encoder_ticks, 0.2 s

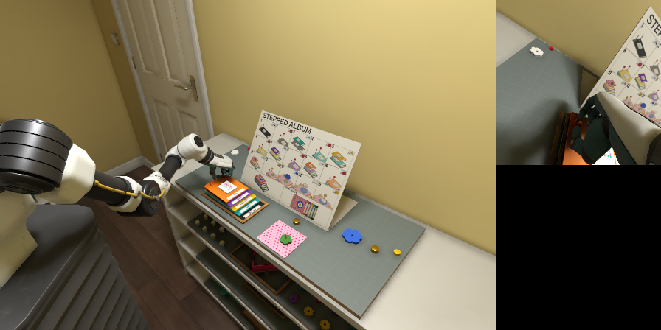R joints 33 3 52 -30 -65 62, 592 -338 855, 0 0 -100, 57 -82 0, 3, tips 18 33 106, 19 59 108, 6 44 65, -10 42 58, -21 41 53. Torso joints 440. Base. Camera -353 -589 1558, 82 13 -56, 10 -99 -8
2427,2078,2644,1704,1309,2755,3,18,33,106,19,59,108,6,44,65,-10,42,58,-21,41,53,440,0,0,2048

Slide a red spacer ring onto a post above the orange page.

2427,2078,2634,1702,1318,2761,0,18,36,105,19,56,106,6,45,65,-10,41,59,-21,41,53,440,0,0,2048
